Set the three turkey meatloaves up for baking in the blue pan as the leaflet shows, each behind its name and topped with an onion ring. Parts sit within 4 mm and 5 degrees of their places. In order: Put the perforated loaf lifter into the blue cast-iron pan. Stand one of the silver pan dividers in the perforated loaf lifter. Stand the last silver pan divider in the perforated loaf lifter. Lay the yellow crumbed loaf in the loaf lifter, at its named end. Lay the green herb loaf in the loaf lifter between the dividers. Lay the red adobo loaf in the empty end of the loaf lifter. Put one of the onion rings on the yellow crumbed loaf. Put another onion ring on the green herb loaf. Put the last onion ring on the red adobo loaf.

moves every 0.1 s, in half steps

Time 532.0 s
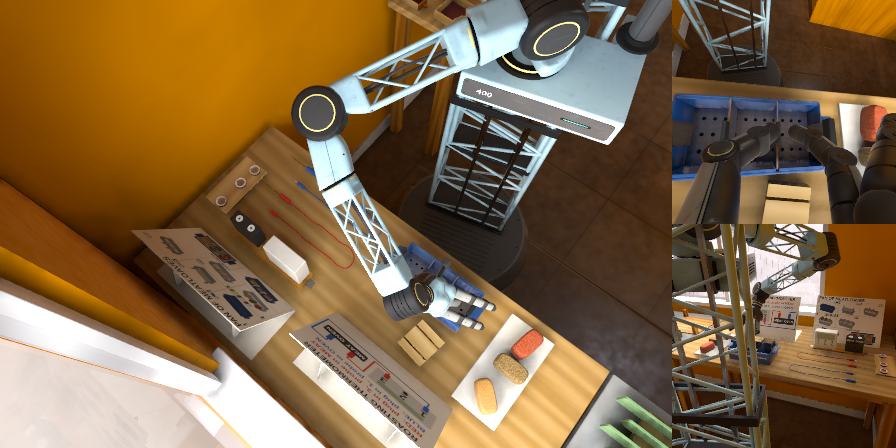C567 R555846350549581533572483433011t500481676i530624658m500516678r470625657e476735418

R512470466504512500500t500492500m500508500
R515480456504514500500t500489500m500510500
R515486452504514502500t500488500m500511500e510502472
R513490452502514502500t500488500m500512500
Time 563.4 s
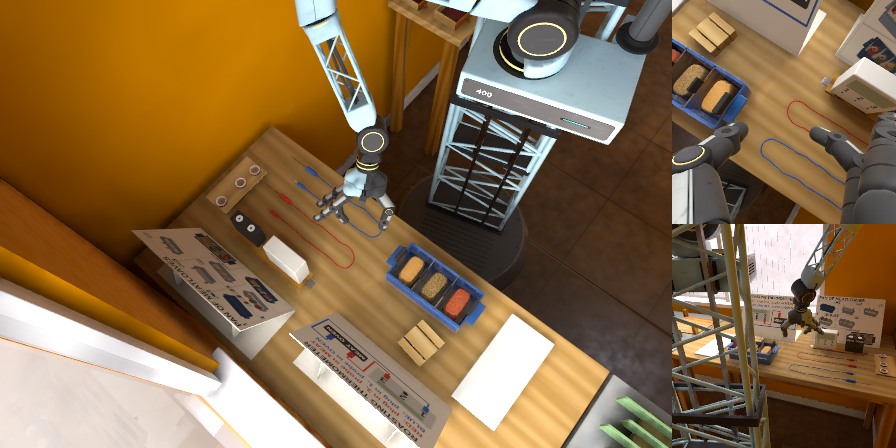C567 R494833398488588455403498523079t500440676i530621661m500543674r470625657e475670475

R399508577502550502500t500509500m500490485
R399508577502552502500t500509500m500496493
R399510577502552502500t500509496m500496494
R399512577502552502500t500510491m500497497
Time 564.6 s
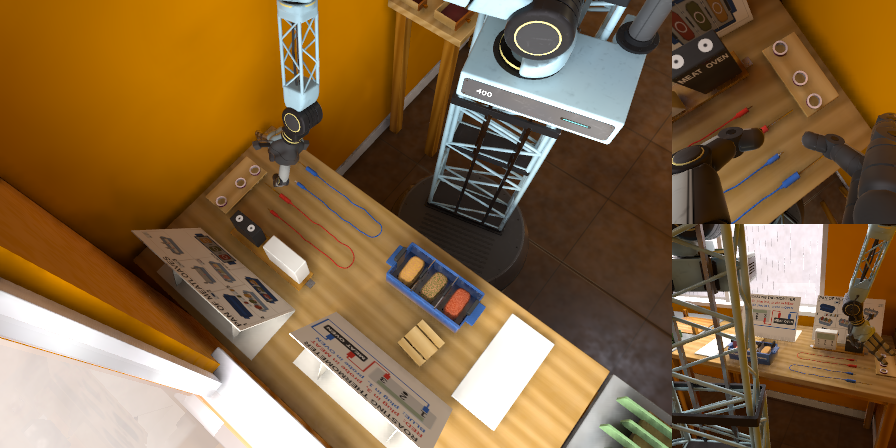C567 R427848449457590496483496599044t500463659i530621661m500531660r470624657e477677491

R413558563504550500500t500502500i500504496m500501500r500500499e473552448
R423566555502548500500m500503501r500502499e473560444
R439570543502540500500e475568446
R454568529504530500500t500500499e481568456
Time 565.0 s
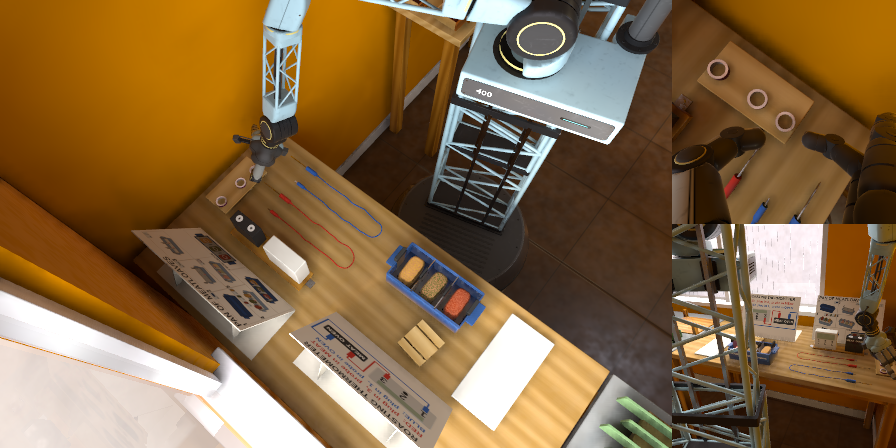C567 R412862461459591510516496599044t500465658i530620661m500532660r470625657e472690481

R474554516504518500500e488558470
R488534506502510502500e494534482
R496514502e496518488
Re498508494
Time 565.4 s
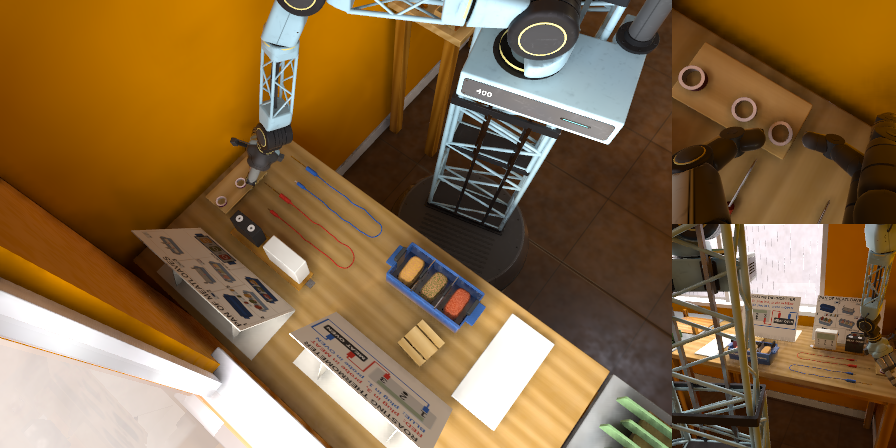C567 R409869463460590514523495597044t500465658i530620661m500533660r470625657e470698477

R502502498
hold
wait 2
R500508498
R500518498
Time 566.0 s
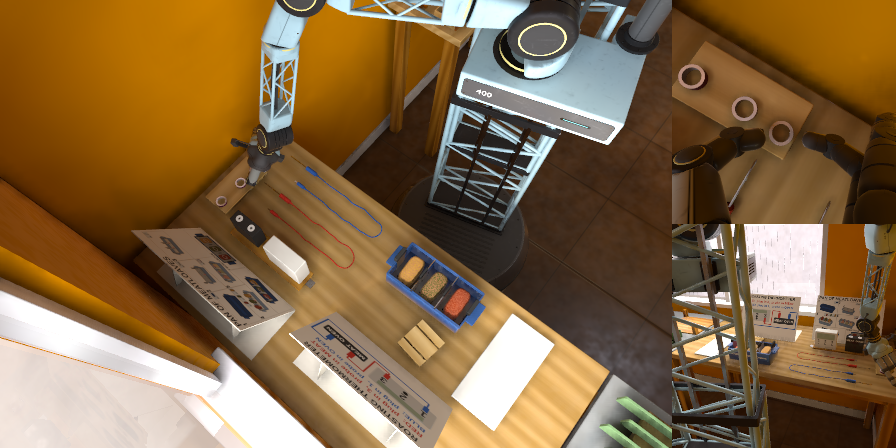C567 R409870462460590514523495597044t500465658i530620661m500533660r470625657e470699476

R500522498
R498518498
R500510498
hold
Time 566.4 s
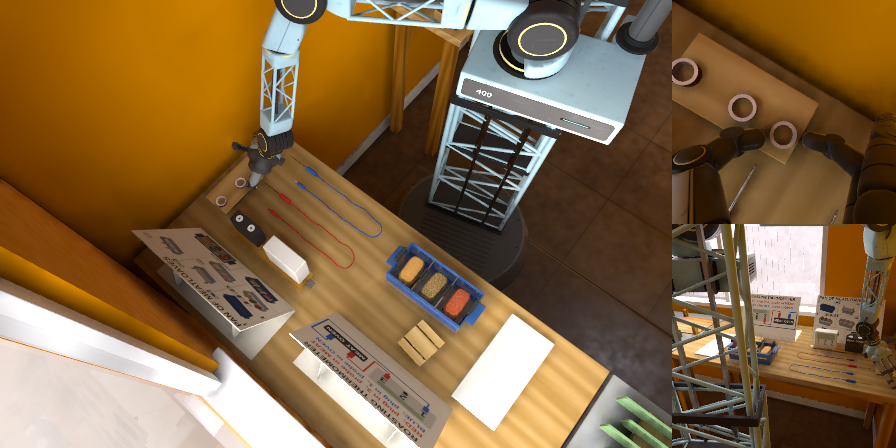C567 R409874462460590514523495597044t500465658i530620661m500533660r470625657e470703476

hold
Rt500503500m500498500
R500500500500500498500t500507500m500495500
Rt500510500m500491500
Rt500506500m500490500
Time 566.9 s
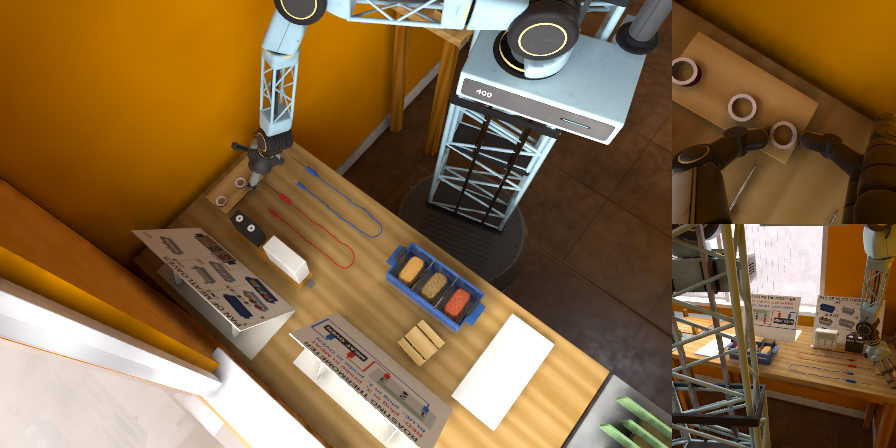C567 R409874462460591514523495597037t500469658i530620661m500530660r470625657e470702475

Rm500495500
Rt500501500m500496500
Rt500498499i500504496m500498498r500499501
Rt500500498i500500499m500495497r500494505
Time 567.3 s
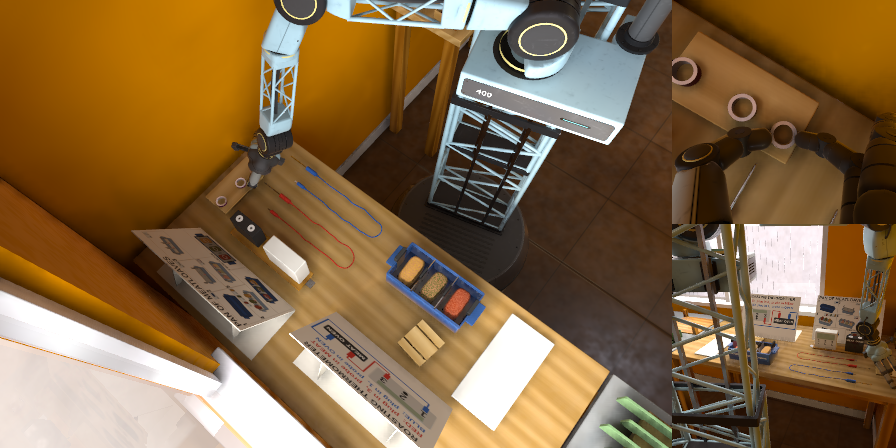C567 R409874462460591514523495597027t500473658i530620661m500523660r470625657e470702475

Rt500502499i500497503m500494498r500493506
Rt500503499i500496503m500496499r500492506
Ri500496503r500492506
Rt500504499i500496503m500495499r500492506
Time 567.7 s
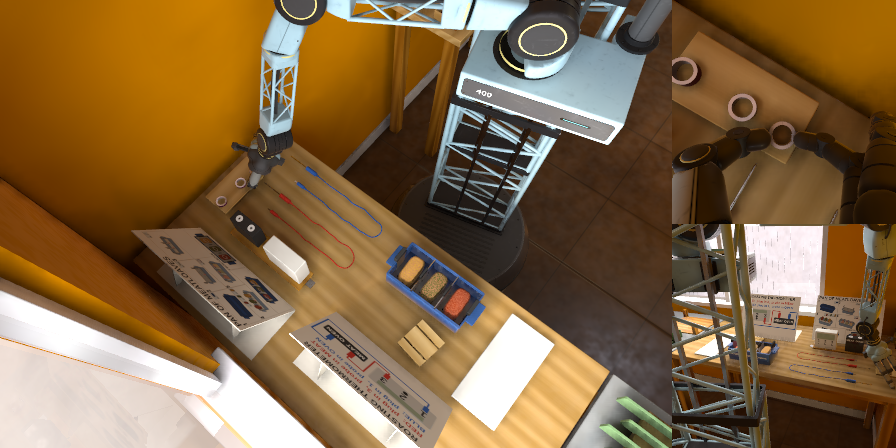C567 R409874462460591514523495597026t500472658i530614666m500522660r470616664e470702475

Ri500495504r500492505
R500498500r500492505
R500486500i500499501m500495498r500492505
R504472500r500493504
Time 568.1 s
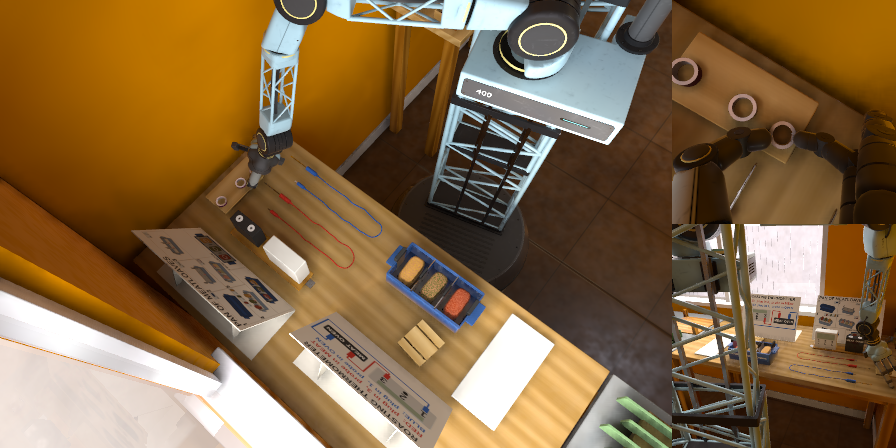C567 R409873462461591514523495597026t500473658i530610669m500522661r470607670e470701475

R518452500500502500500
R536436499r500496502e510438528
R558426491500504500500e514426532
R578424483e516422524
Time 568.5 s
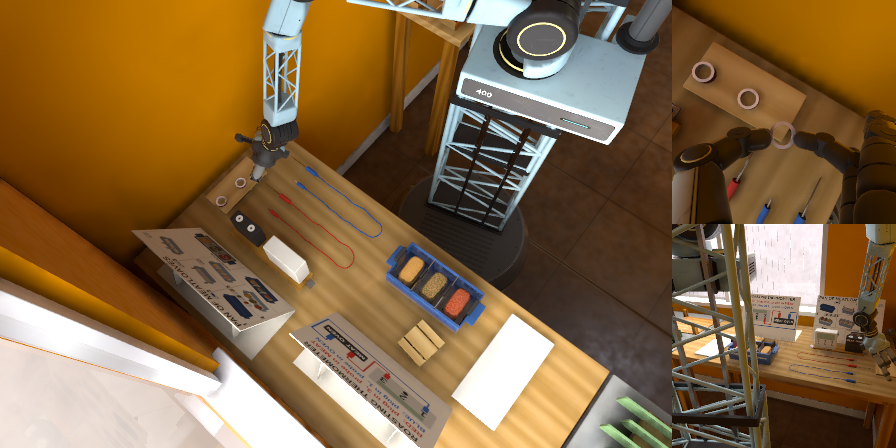C567 R416860461460591515524495597025t500473658i530611668m500522661r470601673e472689480

R592428471500504500500e516428514
R599436459500504500500e516436510
R605446455500504498500e512450502
R609454450500504498500
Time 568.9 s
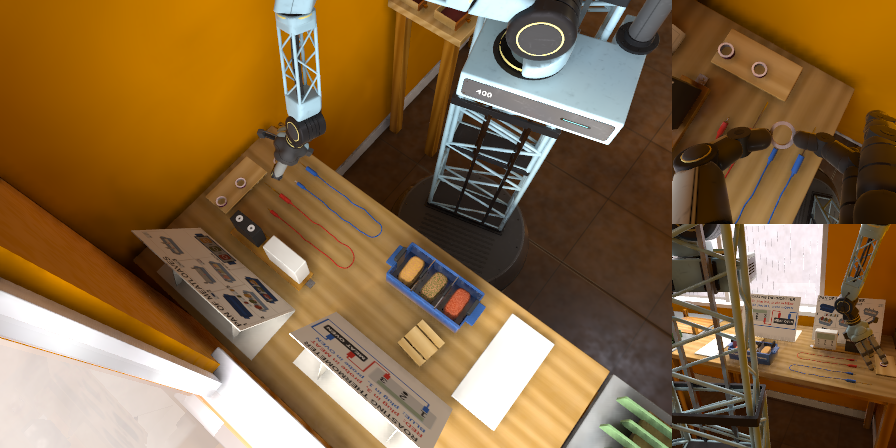C567 R437845453460590516527495596025t500473658i530611668m500522661r470600674e475675483

R609462444500506500500
R611468440
R609472438500504498500e496496472
R609476438500506498500e492506468
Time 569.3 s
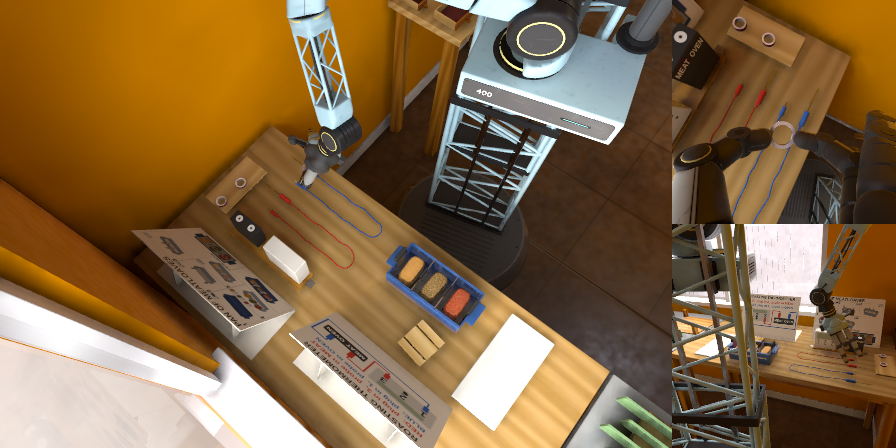C567 R461838441461590517530495595025t500473658i530611668m500522660r470600674e475671479

R611482434e485518456
R611486430500504500500e481526444
R609490430500504500500e481538434
R609492430500506500500e481546426
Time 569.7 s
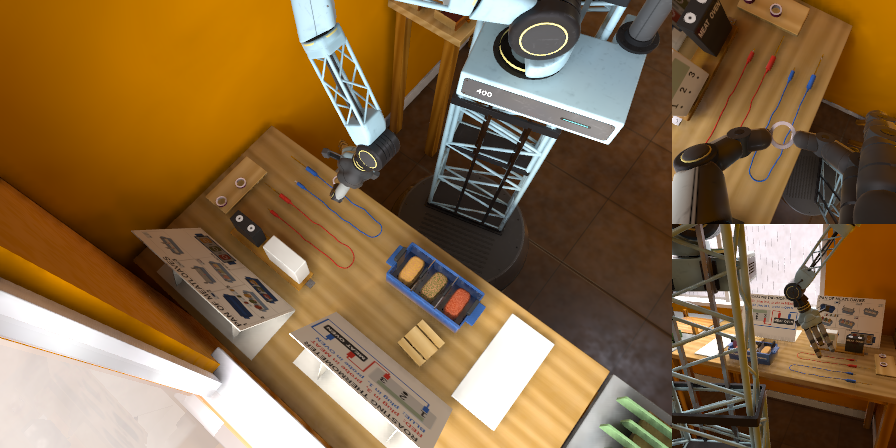C567 R484834427461591518533495594025t500473658i530611668m500522660r470600674e472676468

R609494428e481554418
R607498424502504498500e485562404
R605504421502504498500e489570394
R603508421500504500500e494576390
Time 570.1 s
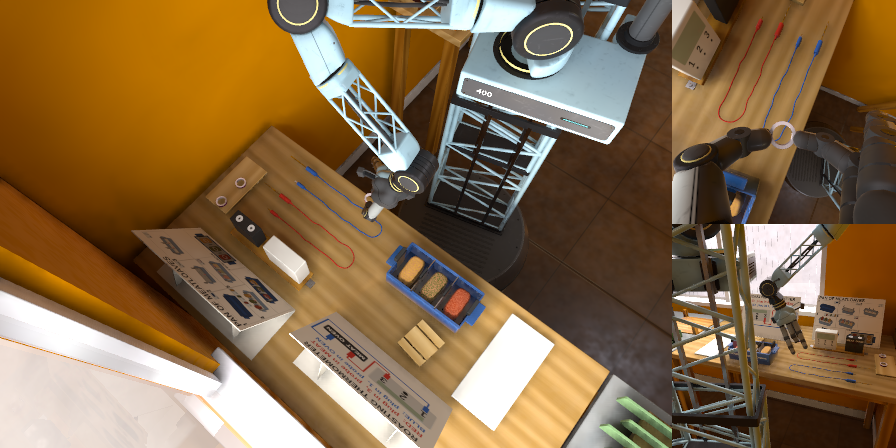C567 R507833411463591520536495593025t500473658i530611668m500522660r470600674e469689448

R601510419500504500500e502576384
R597514417500504500500e510576382
R589520413500506500500e520578384
R579526413e526574392
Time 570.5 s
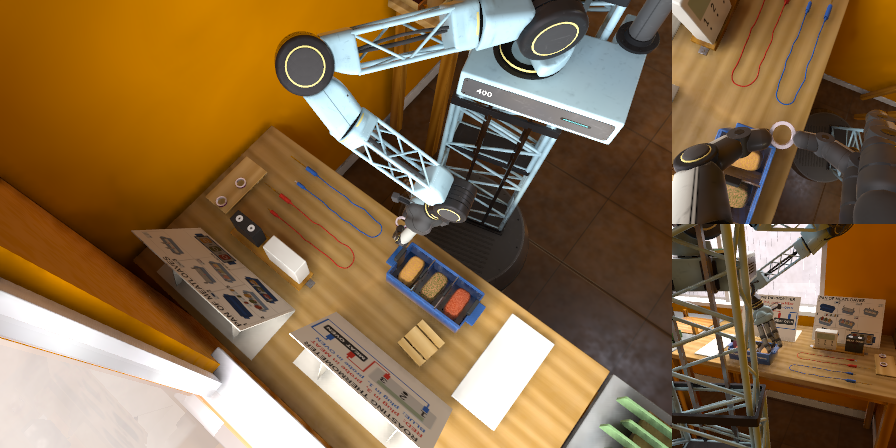C567 R528836393463591521540495592025t500473658i530611668m500522660r470600674e471706423

R561532417500504500500e529566408
R539538425
R513540436500502498500
R493540446
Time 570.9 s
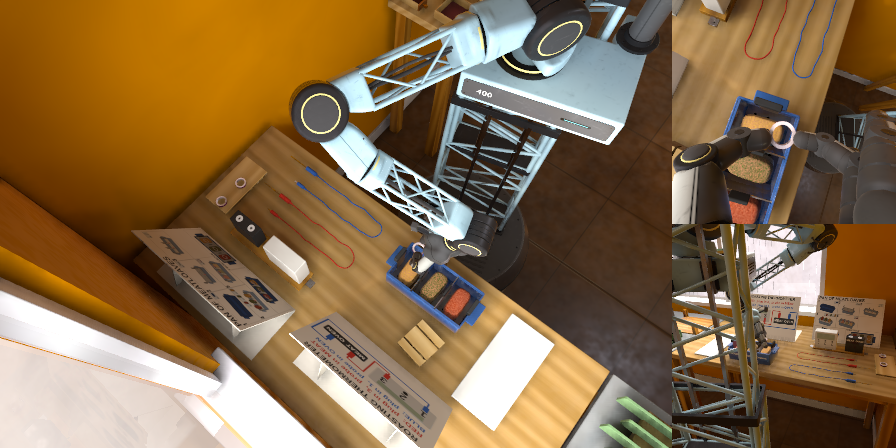C567 R537844377464590523542494591025t500473658i530611668m500522661r470600674e477718406

R481532464
R482522480498500500500
R488510492
R496504498
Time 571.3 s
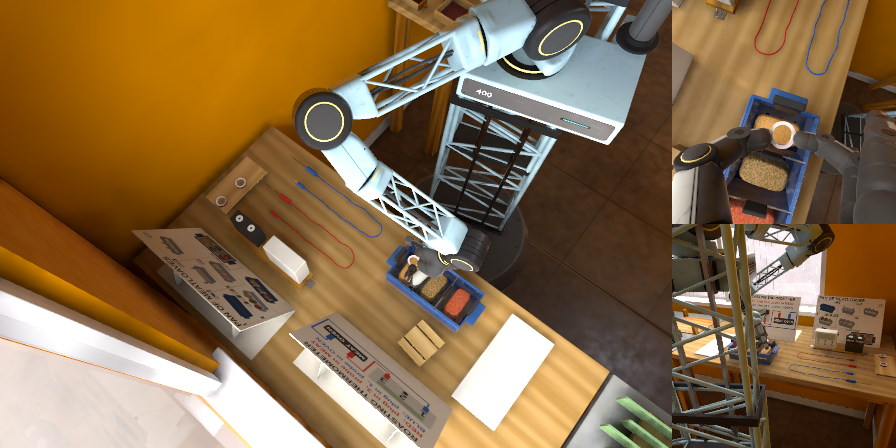C567 R534849371464590523542494590025t500473658i530611668m500522660r470600674e478720404

R500500500
hold
R500502500m500493497
R498522498t500505498i500499501m500492496r500498501e502520502
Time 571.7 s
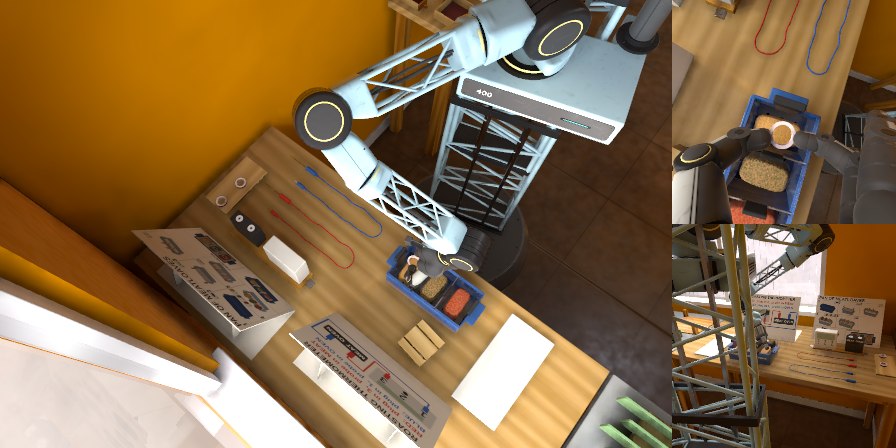C567 R534850371464591522542495591025t500473658i530611668m500522660r470600674e478720404

R498542494i500498501r500496502e508536496
R498546496t500506498i500497502m500491496e508536496
R500538498r500497502
R500528500r500498501
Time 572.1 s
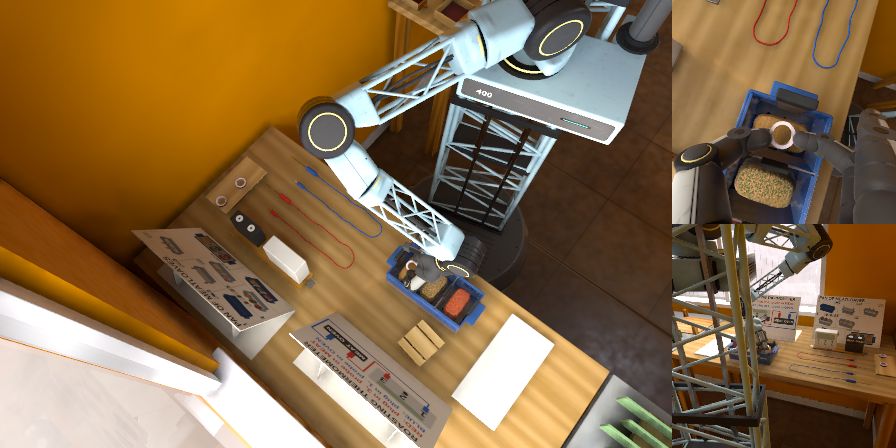C567 R533859370464590522542494591025t500473658i530606672m500521660r470596676e479727404

R500520500t500504498i500502499m500493497
R500512500t500501499i500501500m500498499r500500499
Rt500499500m500501500r500501499
Rr500502499
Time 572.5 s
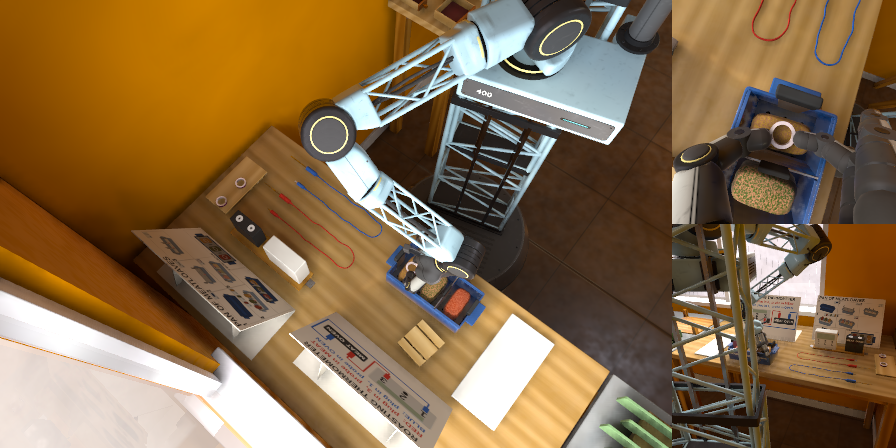C567 R533861370464591522542495591026t500473658i530606672m500522660r470596675e480729403

Rt500498500m500502500
Rt500498500i500506496m500504500r500509496
Rt500499500i500512491r500515492
Rt500501500i500509493r500516490
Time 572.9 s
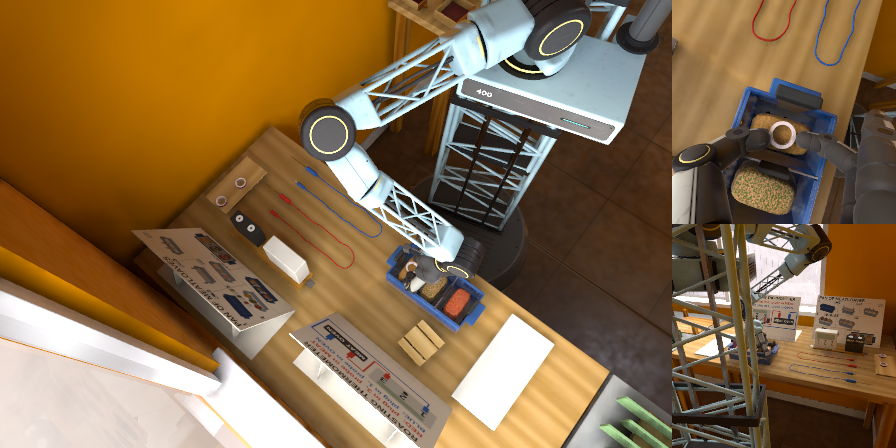C567 R533861370464591522542495591030t500471658i530611668m500525660r470607670e480729403

Ri500512490r500516489
Ri500512491r500513490
Rr500510493
Ri500508493
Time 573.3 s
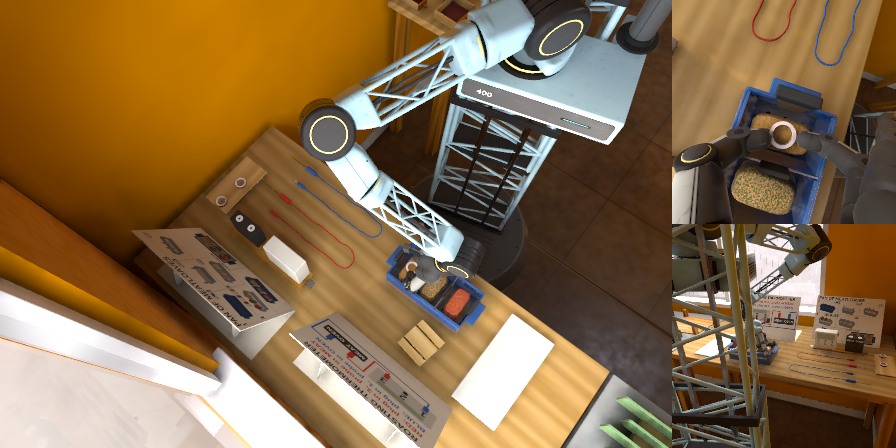C567 R533861370464591522542495591030t500472658i530621660m500526660r470623658e480729403

Rr500503498
R500496500r500501499
R500478500
R500460502r500501499
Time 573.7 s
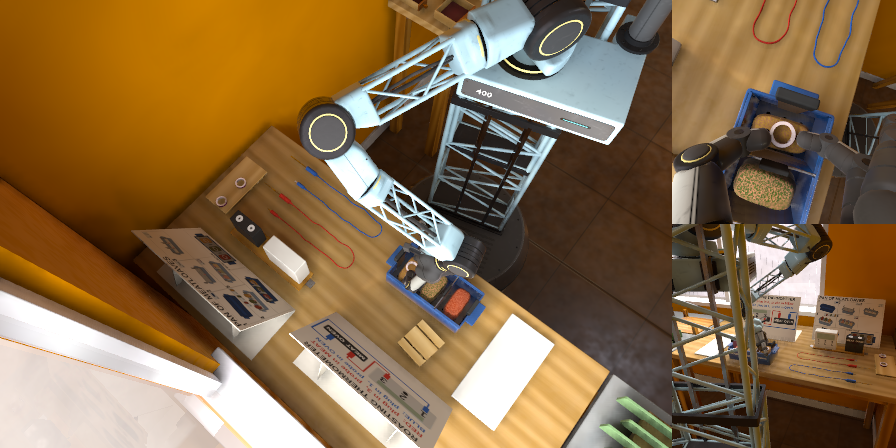C567 R533858370464591522542495591030t500472658i530624657m500526660r470622659e479727403

R502448506
R498444512t500498500m500501500e488462516
R480444526t500495500m500505500e480452534
R459446543500498500500t500493500m500507500e475440554
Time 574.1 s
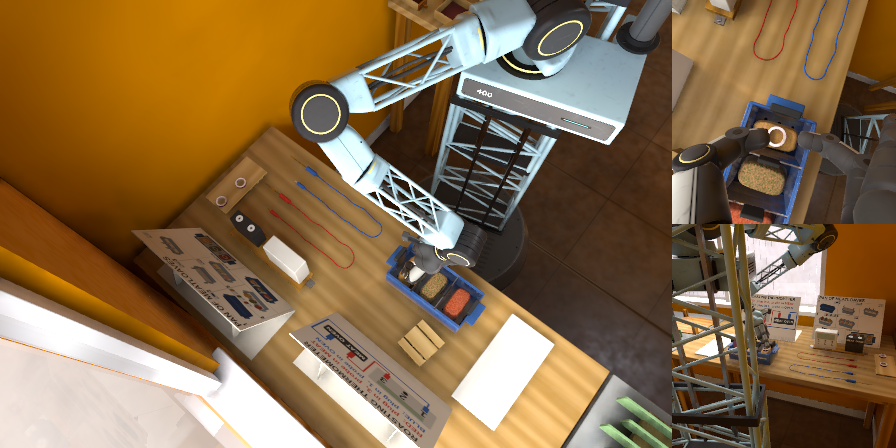C567 R530846374464591522542495591035t500470658i530624657m500528660r470624658e476718408

R435452559500496500500e469430578
R415460569500496500500e467424596
R403472573502496500500e475426602
R399478571502496500500e481426604
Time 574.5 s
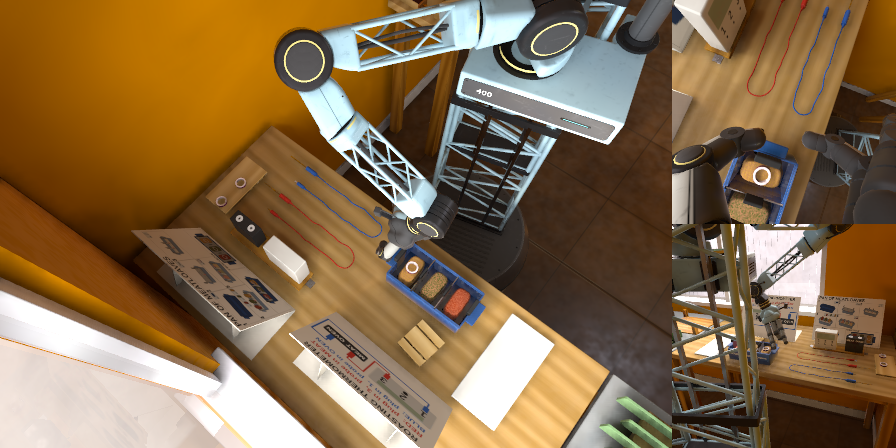C567 R512838389463591521538495592044t500466658i530624657m500533661r470624658e470702427

R399484571500496500500e489436606
R399488571500496500500e495438602
R397494571500496500500e501442594
R395498567500496500500e505446588
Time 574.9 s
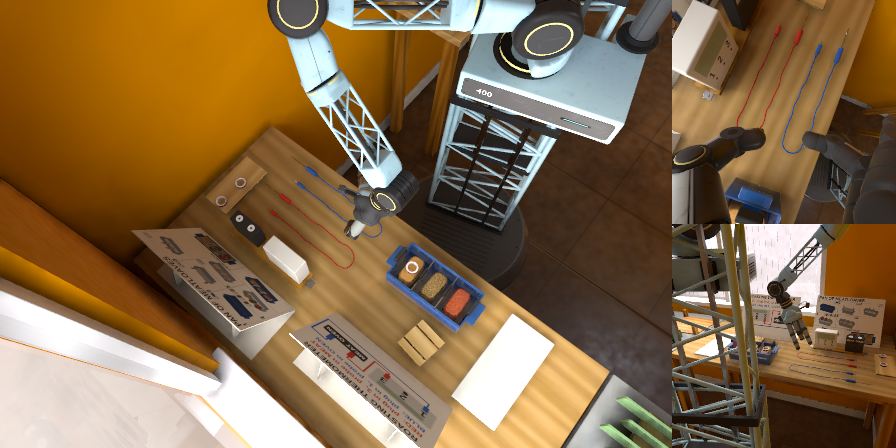C567 R489836404463591519535495593044t500465658i530624657m500533661r470624658e469688449

R395500567500496502500e509456580
R395504567500496502500e511462572
R395508565500496500500e511468568
R393510566500496500500e513476560
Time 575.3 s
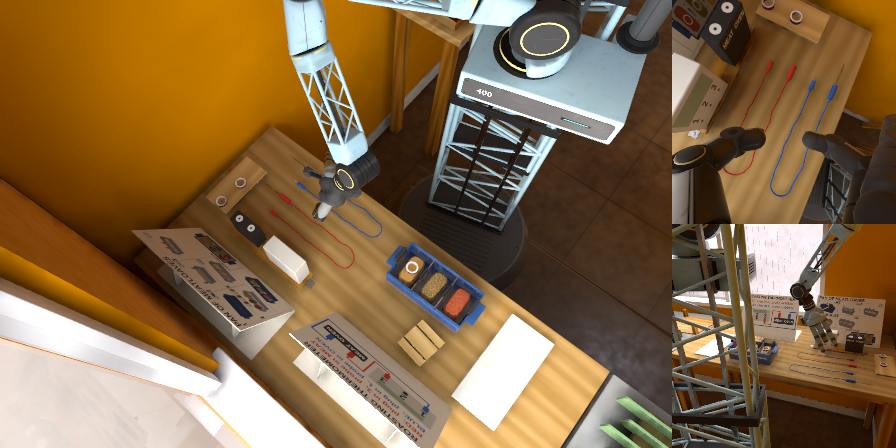C567 R466838419462591518532495594044t500465658i530624657m500533661r470624658e471680465

R395514563500496500500e511484552
R395516561500496500500e509492544
R393520560498496502500
R395528559500496502500
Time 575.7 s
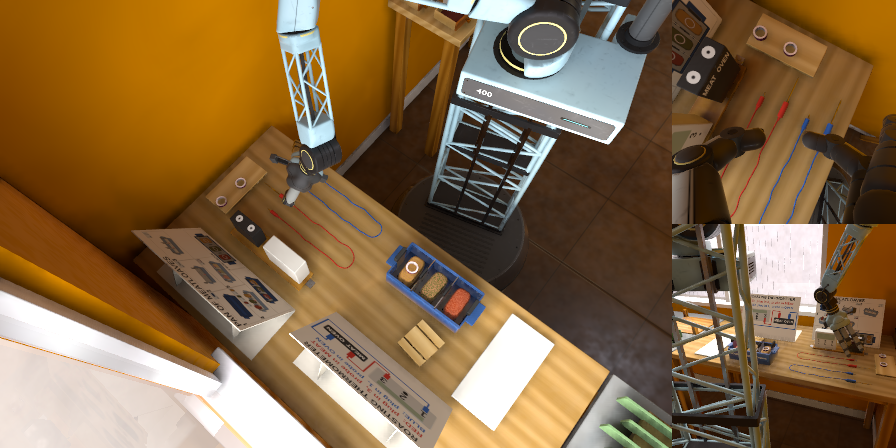C567 R443842432461591517530495595044t500465658i530624657m500533661r470624658e473678475

R397532555500496500500e500518520
R395534553500496500500e498526516
R397542553500496500500e496536512
R399550547498496502500
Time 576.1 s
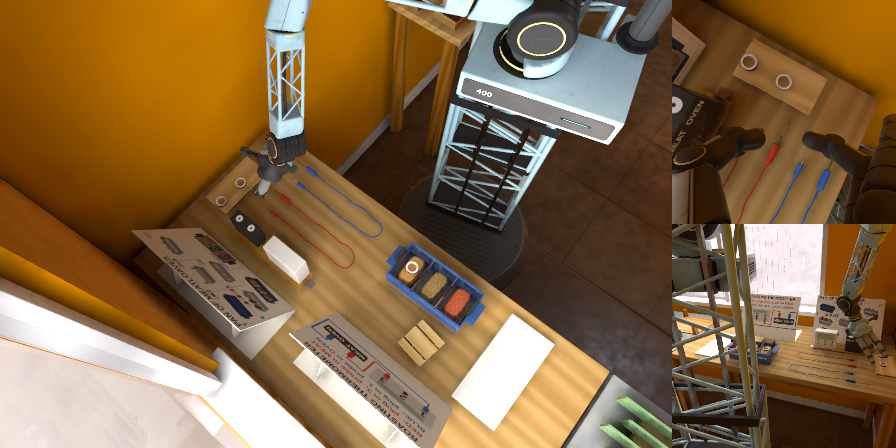C567 R420851444461591516527494596044t500465658i530624657m500533661r470624658e472683477

R403558539498496502500
R408564533500496502500
R426564523500496502500
R446558511
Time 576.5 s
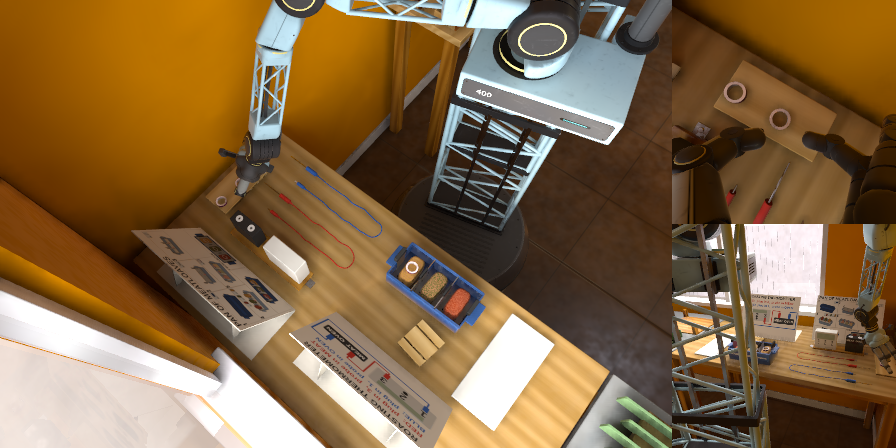C567 R401865450460591514524495597044t500465658i530624657m500533661r470624658e470697474

R466542504
R484528500
R496514498
R498504498
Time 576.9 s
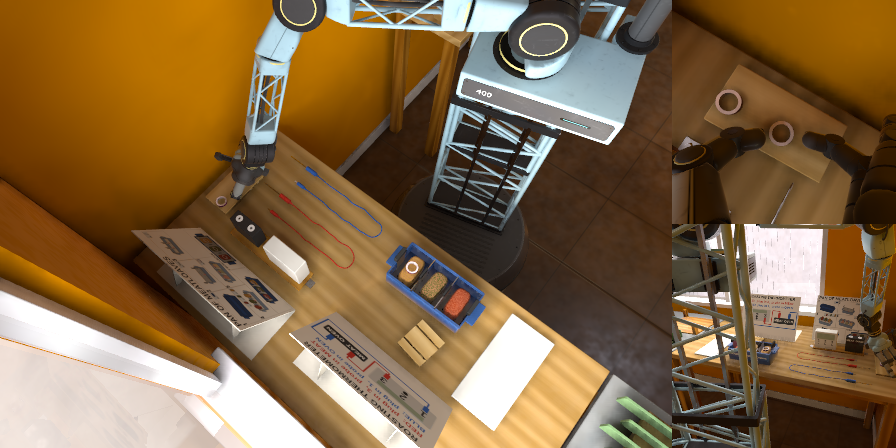C567 R398870451460591514524495597044t500465658i530624657m500533661r470624658e469704472

R500500498500498500500
hold
hold
R502508500
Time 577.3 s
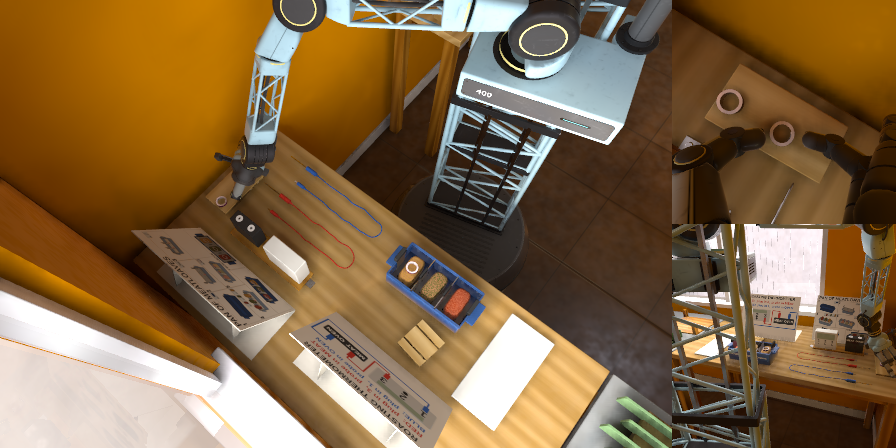C567 R398870450460591514523495597044t500465658i530624657m500533661r470624658e469704471

R502516500e500518502
R502518498502500500500
R500516498
hold
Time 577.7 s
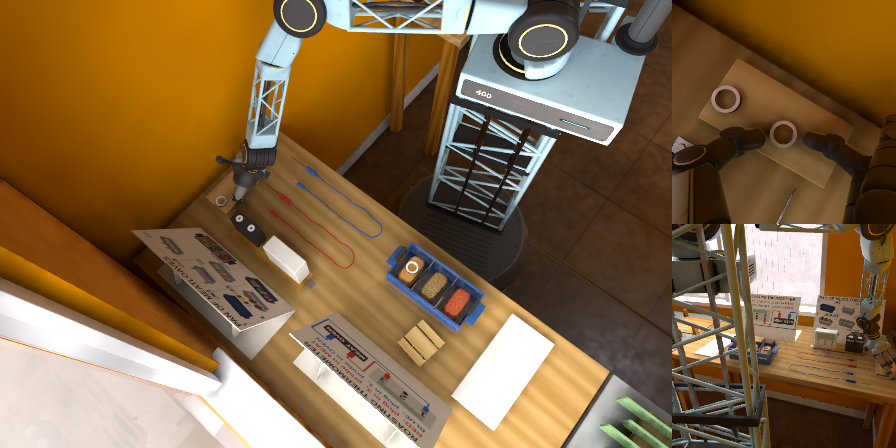C567 R398874450460591515523494597044t500465658i530624657m500533661r470624658e469708471

R500504500
hold
Rt500499500m500498500r500501499
Rt500502500m500494500
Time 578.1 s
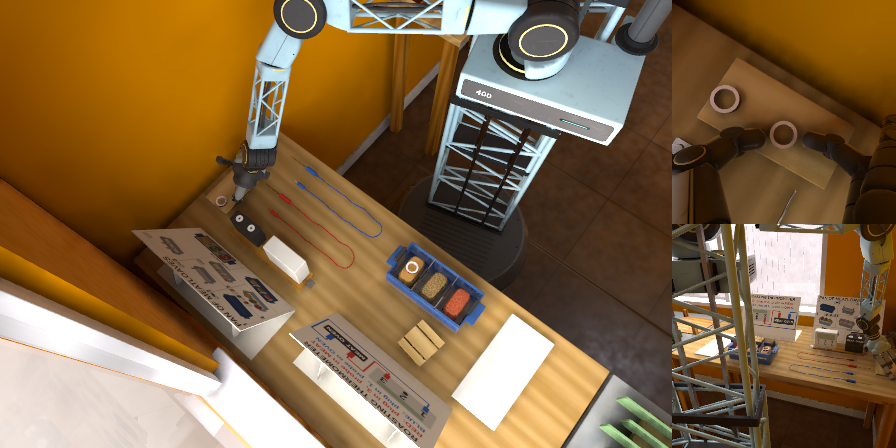C567 R398874450460591515523494597043t500465658i530624657m500532660r470623658e469708470

Rt500506500m500491500
Rt500509500m500493500
Rt500505500m500494500
Rt500503500m500495500
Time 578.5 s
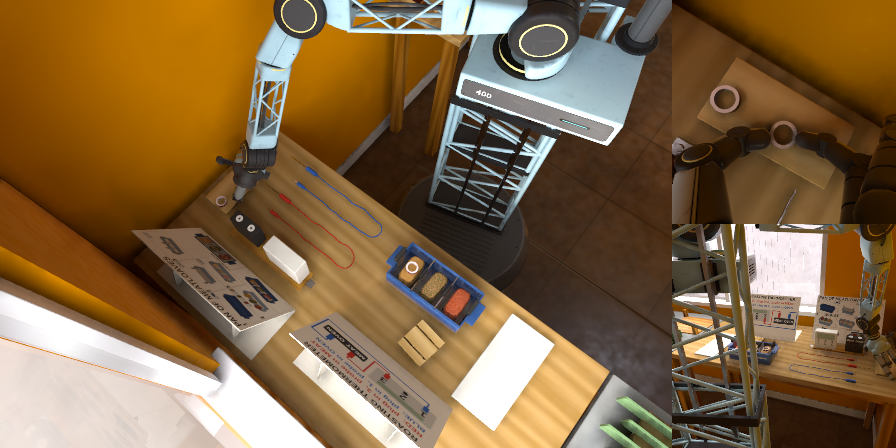C567 R398874450460591515523495597028t500472658i530624657m500523661r470623659e469708470

Rt500502500
Rt500499499m500498498
Rt500501498i500495504m500495497r500498501
Ri500493506r500494505
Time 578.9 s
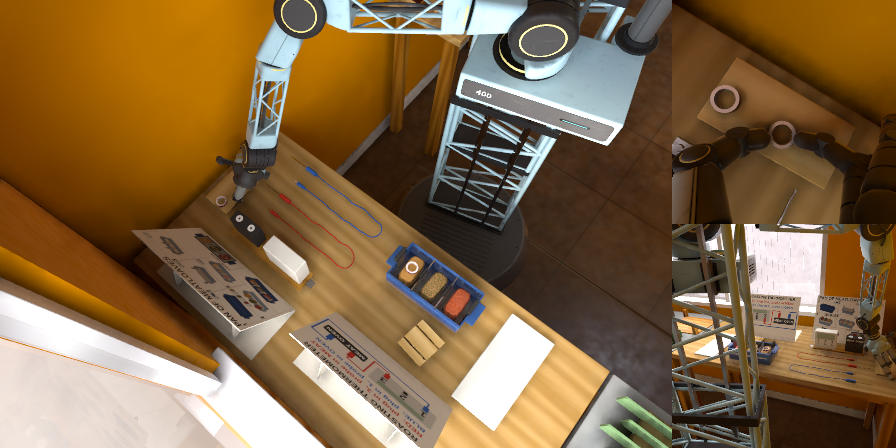C567 R398874450460591515523495597027t500471658i530622659m500522660r470620661e469708471

Rt500504498i500492506m500494498r500493506
Rt500504499i500492506r500495504
Ri500492506r500497502
Ri500492505m500495498r500497502
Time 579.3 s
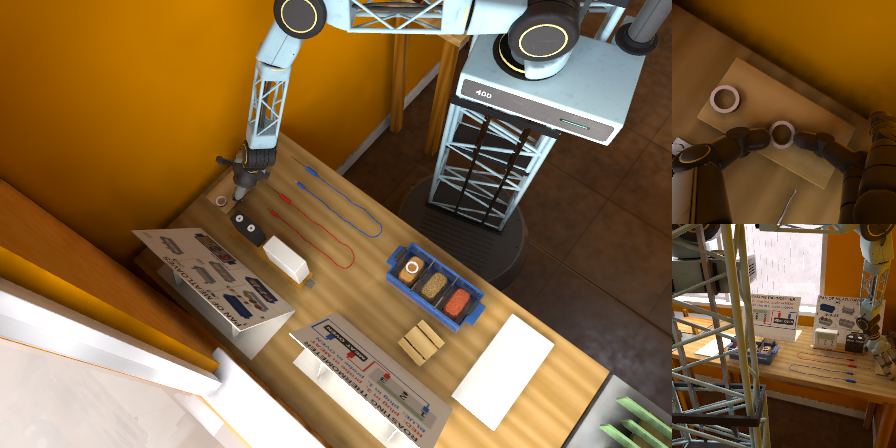C567 R398874450460591515523495597027t500471658i530612667m500522660r470612667e469708471

Ri500492505
R500496500i500493505r500497502
R500486500i500492504r500497502
R502472500i500495503r500497502
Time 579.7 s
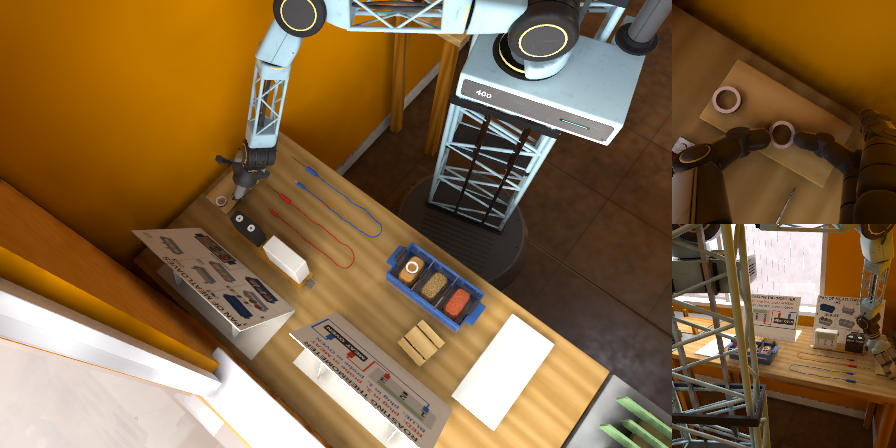C567 R398872450460590515523495597026t500472658i530602673m500522660r470609669e469707471

R510452494500502500500
R524438486i500499500r500498501e504438512
R542432473500502500500
R563436461500504500500
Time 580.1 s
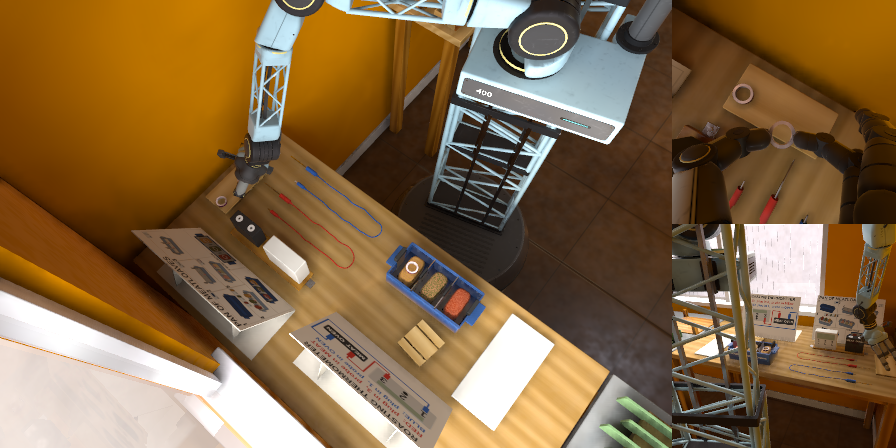C567 R405859446460590515525495597026t500472658i530600674m500522660r470607671e470695473

R583444447500504500500r500497501
R595450439500504498500e506448494
R603460435500504498500r500496502e504464490
R605468437500504500500r500496502
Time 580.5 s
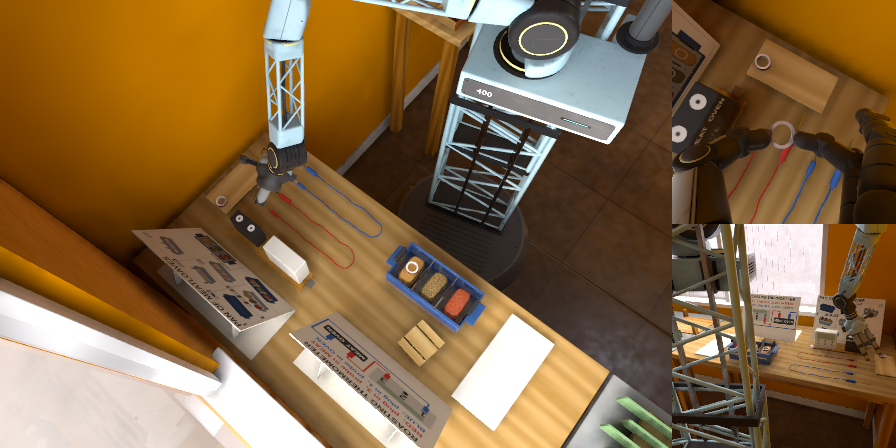C567 R425848433460590516528495596026t500472658i530600673m500522660r470603672e471684472

R607474434500504500500
R607476430500504498500e498488466
R609482430500504498500e495496462
R609486430500504498500e495504452
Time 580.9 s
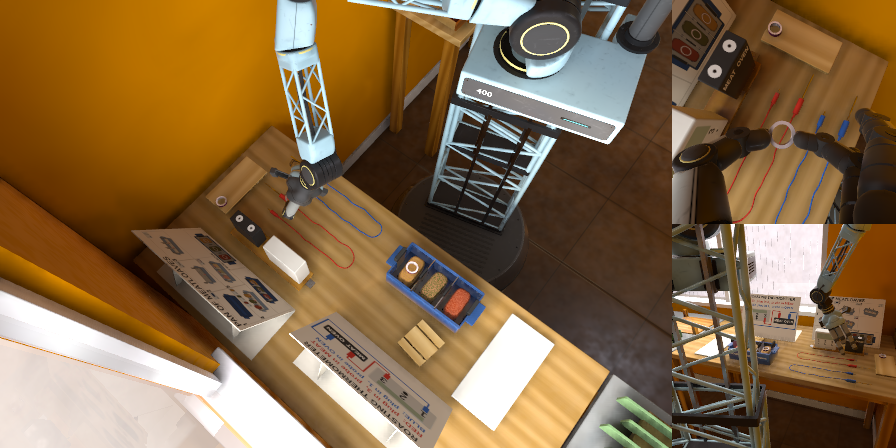C567 R448843419461590517530495595026t500472658i530600673m500522660r470601673e471680466

R609488430502504498500e493512448
R609490430502504500500
R609492432500504500500
R609496432500504500500e493528434
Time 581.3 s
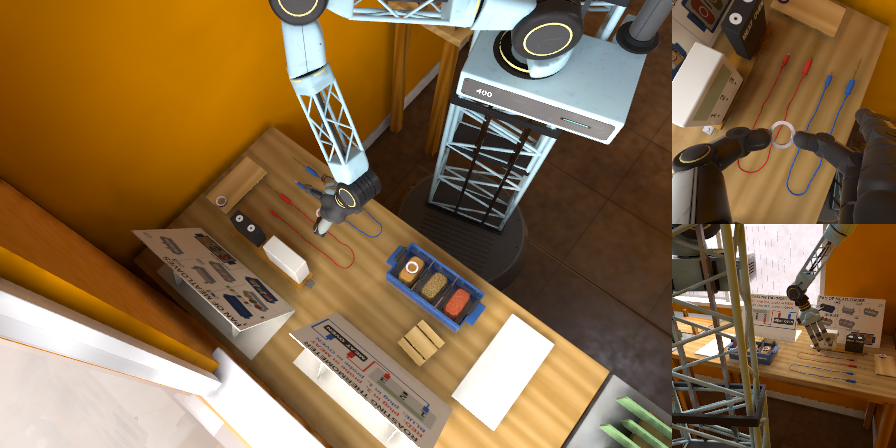C567 R472841405461590518533495594026t500472658i530600673m500522660r470600673e469684454

R609496430500504500500e495536430
R609498432500504498500e499538422
R609500432500504498500e503540414
R609502432502504500500e507548406
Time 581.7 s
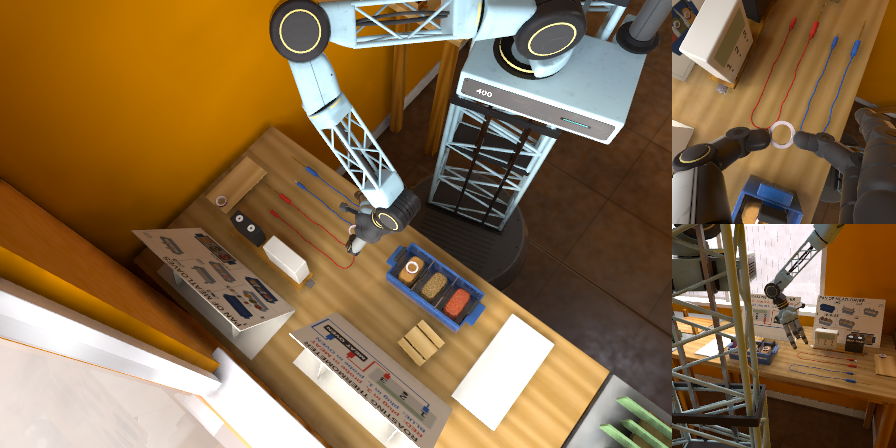C567 R496840390462591519536495593026t500472658i530600673m500522660r470600673e469692437

R609504430502504500500e511552404
R609504430500504500500e517556404
R609508434500504500500
R609510434500504500500
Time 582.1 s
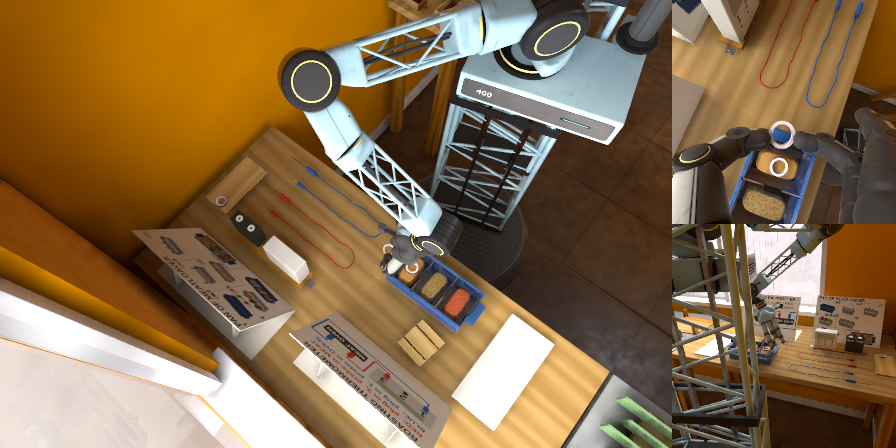C567 R516841377463590521539495592026t500472658i530600673m500522660r470600673e473703416

R607514432500504500500e537560399
R605516435500504500500e543562403
R599520441e545560411
R587524447500502500500
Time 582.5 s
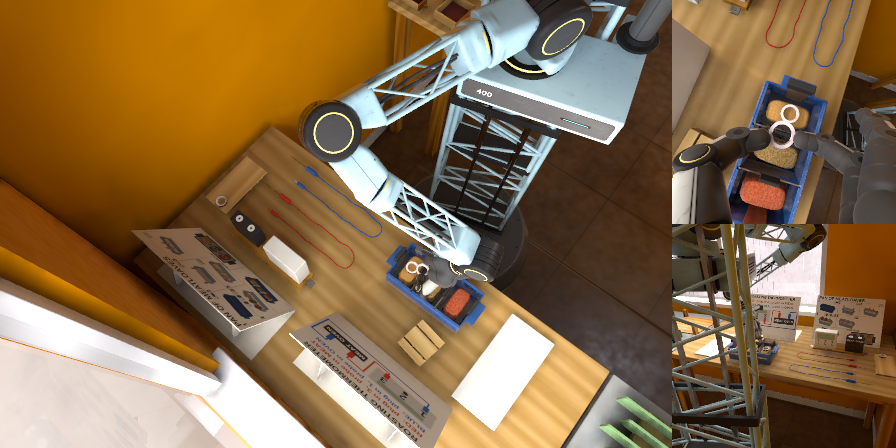C567 R542845362463590522541495591026t500472658i530600673m500522660r470600673e482716394

R563526461500502498500
R538522475
R516512490
R506504498
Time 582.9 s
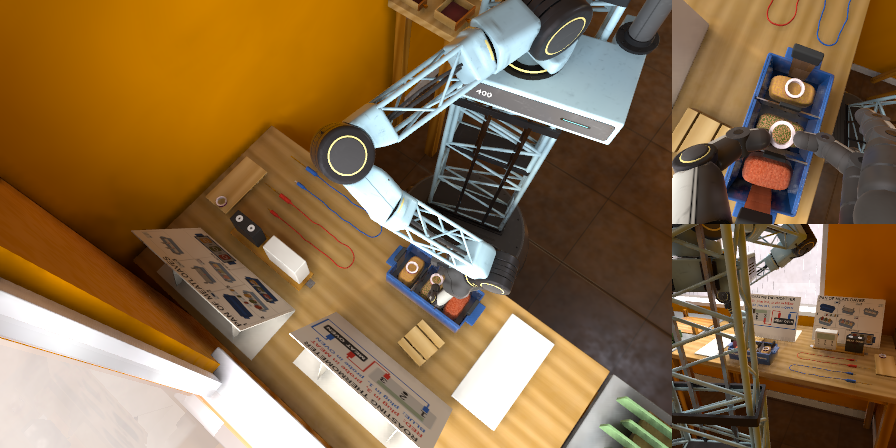C567 R549849357464590523542494591026t500472658i530600673m500522660r470600673e488723385

hold
hold
R498522502498502500500t500504498m500494498
R498544504t500505497i500498501m500493497r500497501
